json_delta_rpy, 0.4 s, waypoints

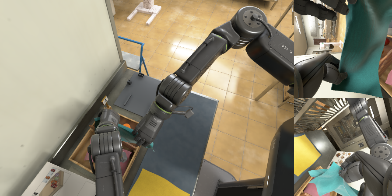R 490 123 355, 30 17 -94, -6 99 16, 0, tips 14 39 101, 17 50 105, 3 46 105, -11 43 102, -23 45 92. L 651 140 334, 66 13 -74, -11 99 7, 0, tips 14 -39 102, 18 -49 105, 3 -48 104, -10 -45 102, -23 -46 92. Base. Camera 391 239 857, 29 -44 -85, -86 -51 -3

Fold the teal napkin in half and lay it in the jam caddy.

{"right": {"position": {"x": 44.0, "y": 47.3, "z": 23.2}, "rotation": {"roll": 5.7, "pitch": 1.0, "yaw": -0.7}, "thumb": {"thumb_x": 0.1, "thumb_y": 7.5, "thumb_z": -3.3}, "index": {"index_x": 0.2, "index_y": -10.3, "index_z": -3.3}, "middle": {"middle_x": 0.4, "middle_y": -2.3, "middle_z": -1.2}, "ring": {"ring_x": 0.0, "ring_y": 0.5, "ring_z": 0.0}, "little": {"little_x": 0.2, "little_y": 0.5, "little_z": 0.0}}, "left": {"position": {"x": 44.7, "y": 46.3, "z": 23.0}, "rotation": {"roll": 2.9, "pitch": -0.2, "yaw": 0.7}, "thumb": {"thumb_x": -0.1, "thumb_y": -9.1, "thumb_z": -4.1}, "index": {"index_x": -1.2, "index_y": 9.5, "index_z": -3.0}, "middle": {"middle_x": 0.4, "middle_y": 2.3, "middle_z": -1.3}, "ring": {"ring_x": 0.0, "ring_y": 0.1, "ring_z": 0.0}, "little": {"little_x": 0.2, "little_y": -0.8, "little_z": 0.0}}, "base": {"forward": 0.1, "left": -0.1, "turn_left": 0.0}}
